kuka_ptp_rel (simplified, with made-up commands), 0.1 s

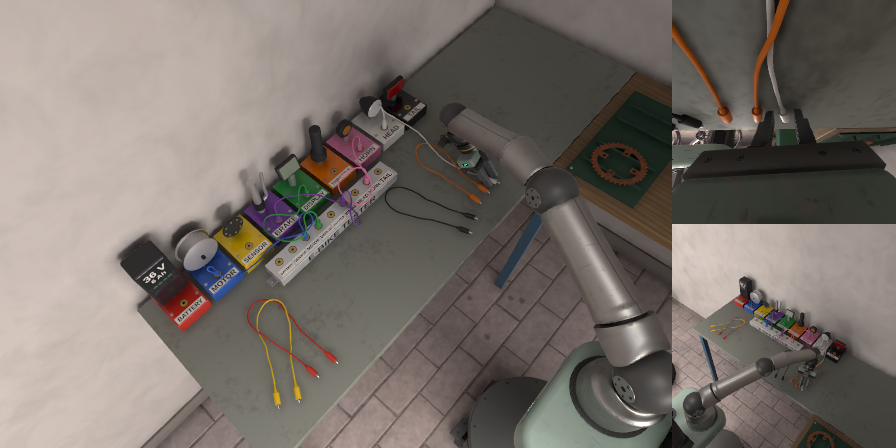R joints 28 71 9 43 -29 99 -30, 555 -326 17, -61 -13 -78, 20 -98 0, 28. Torso joints 511. Camera 277 479 1117, 39 -32 -86, -72 -69 -7

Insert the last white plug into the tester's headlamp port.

PTP_REL {A1 -0.05, A2 0.08, A3 0.00, A4 -0.19, A5 0.01, A6 0.17, A7 0.00}
GRIP(0.0)
